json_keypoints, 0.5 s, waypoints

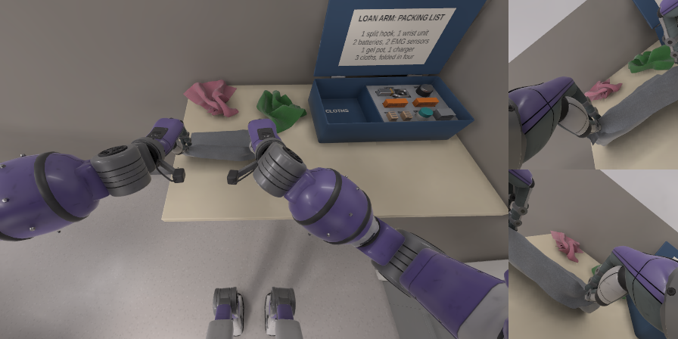R 480 -5 861, 36 5 -93, 92 13 36, 0, tips 15 36 125, 21 49 125, 7 49 127, -12 47 122. L 482 188 862, 36 -4 -93, -93 10 -36, 0, tips 15 -36 125, 21 -50 125, 4 -51 125, -13 -48 123. Base. Head 0 60. Camera 156 0 1286, 50 0 -87, 0 -100 0
{"right": {"points": [437.4, -10.8, 972.5, 471.2, -6.1, 857.1, 489.7, -3.6, 864.3], "thumb": [15.3, 35.6, 125.3], "index": [21.2, 49.2, 125.3], "middle": [6.8, 49.4, 126.7], "ring": [-12.4, 46.9, 121.8]}, "left": {"points": [438.7, 192.3, 974.1, 472.8, 189.0, 858.7, 491.3, 187.0, 865.9], "thumb": [14.5, -36.2, 124.5], "index": [21.0, -50.1, 125.5], "middle": [4.0, -50.5, 125.1], "ring": [-13.0, -48.1, 122.5]}, "base": [0.0, 0.0, 0.000], "head": [-0.001, 1.049]}

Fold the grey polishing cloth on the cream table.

{"right": {"points": [410.3, -11.2, 941.8, 436.5, -7.1, 824.4, 455.4, -4.5, 830.4], "thumb": [18.8, 70.6, 108.5], "index": [18.9, 31.6, 116.8], "middle": [4.8, 36.8, 119.7], "ring": [-12.4, 46.8, 121.8]}, "left": {"points": [411.1, 190.6, 942.5, 437.2, 188.3, 825.0, 456.2, 186.3, 831.0], "thumb": [19.3, -68.0, 108.9], "index": [18.9, -30.4, 115.6], "middle": [4.7, -41.6, 120.4], "ring": [-12.7, -47.6, 122.0]}}
